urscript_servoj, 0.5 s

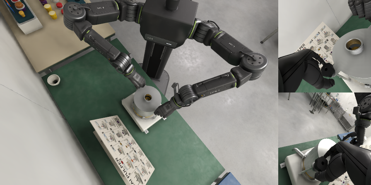R joints 114 44 -116 122 106 -38 -11, 408 -46 1026, 0 -2 -100, 16 99 -2, 28, tips 12 11 105, 12 66 105, 6 36 58, -8 34 51, -18 34 46. L joints 118 45 -124 110 92 -36 21, 523 117 1028, -1 0 -100, -72 69 1, 28, tips 13 -12 105, 13 -68 105, 6 -37 57, -8 -34 51, -18 -34 46. Torso joints 736. Base. Camera 775 11 1844, -36 -4 -93, -30 95 7
servoj([1.9850, 0.7599, -2.0165, 2.1375, 1.8554, -0.6680, -0.1865]) # right
rq_move(167) # right
set_thumb([0.012, 0.011, 0.105]) # right
set_index([0.012, 0.066, 0.105]) # right
set_middle([0.006, 0.036, 0.058]) # right
set_ring([-0.008, 0.034, 0.051]) # right
set_little([-0.018, 0.034, 0.046]) # right
servoj([2.0577, 0.7830, -2.1592, 1.9161, 1.6073, -0.6370, 0.3591]) # left
rq_move(166) # left
set_thumb([0.013, -0.012, 0.105]) # left
set_index([0.013, -0.068, 0.105]) # left
set_middle([0.006, -0.037, 0.057]) # left
set_ring([-0.008, -0.034, 0.051]) # left
set_little([-0.018, -0.034, 0.046]) # left
set_torso([0.736])
set_base([0.000, 0.000, 0.0000])

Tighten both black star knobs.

servoj([1.7408, 0.6029, -1.7600, 1.7771, 2.3117, -1.2413, -1.3145]) # right
rq_move(168) # right
set_index([0.013, 0.067, 0.105]) # right
set_middle([0.006, 0.036, 0.062]) # right
set_ring([-0.008, 0.034, 0.055]) # right
set_little([-0.017, 0.032, 0.050]) # right
servoj([2.0880, 0.5983, -2.1433, 2.0335, 1.1436, -1.1459, 1.6960]) # left
rq_move(167) # left
set_index([0.013, -0.067, 0.105]) # left
set_middle([0.006, -0.037, 0.061]) # left
set_ring([-0.009, -0.033, 0.054]) # left
set_little([-0.018, -0.033, 0.051]) # left
set_base([0.000, 0.000, -0.0002])
